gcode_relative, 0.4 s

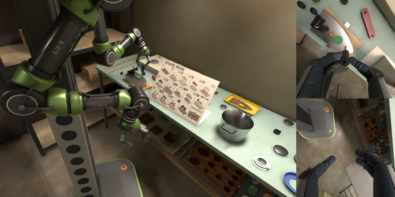R 161 -217 152, 31 1 -95, 95 4 31, 49, tips 0 -34 146, 12 32 147, -12 32 147. L 390 450 182, -1 0 -100, 89 -45 -1, 14, tips 0 16 145, 12 -15 146, -12 -15 146. Base. Camera 13 -731 775, 28 76 -59, 95 -31 4

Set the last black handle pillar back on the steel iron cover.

T1 G91 G1 X0.0 Y0.0 Z0.0 A0.0 B0.0 C0.0 S49.5
T2 G91 G1 X0.3 Y-0.2 Z-33.0 A0.0 B0.0 C0.0 S0.6
